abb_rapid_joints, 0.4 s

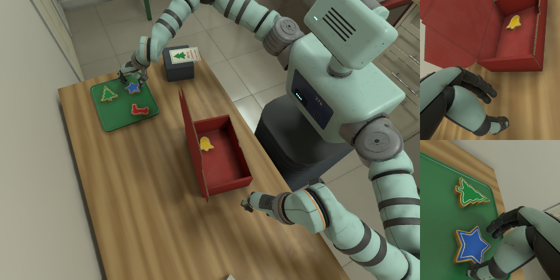R joints 110 82 -104 93 88 -74 106, 629 -415 28, 0 0 -100, 76 -65 0, 56, tips 12 5 105, 18 73 105, 3 73 105. L joints 71 81 -27 119 130 -100 37, 471 227 129, -10 13 -99, -62 76 17, 32, tips 13 -16 104, 18 -62 106, 4 -61 106. Torso joints 135. Base. Camera 680 285 759, -25 -41 -87, -89 44 5
T_ROB_R: MoveAbsJ [109.9,81.9,-104.3,93.0,87.5,-74.4,106.3], vmax, fine, tool0;
T_ROB_R: g_MoveTo 55.5;
T_ROB_R: Set_thumb [12.5,5.3,104.5];
T_ROB_R: Set_index [17.8,73.4,105.3];
T_ROB_R: Set_middle [3.0,73.4,105.1];
T_ROB_L: MoveAbsJ [70.8,80.9,-27.3,119.4,129.9,-99.8,37.0], vmax, fine, tool0;
T_ROB_L: g_MoveTo 32.5;
T_ROB_L: Set_thumb [12.6,-16.5,104.2];
T_ROB_L: Set_index [18.1,-61.8,105.6];
T_ROB_L: Set_middle [3.8,-61.4,105.5];
Set_torso [135.4];
Set_base [0.0,0.0,0.0];

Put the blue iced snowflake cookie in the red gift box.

T_ROB_R: MoveAbsJ [108.8,81.6,-104.4,93.0,86.3,-73.3,106.9], vmax, fine, tool0;
T_ROB_R: g_MoveTo 51.9;
T_ROB_R: Set_thumb [12.5,8.3,104.5];
T_ROB_R: Set_index [17.8,70.4,105.3];
T_ROB_R: Set_middle [3.0,70.4,105.1];
T_ROB_L: g_MoveTo 32.7;
T_ROB_L: Set_thumb [12.0,-16.5,104.3];
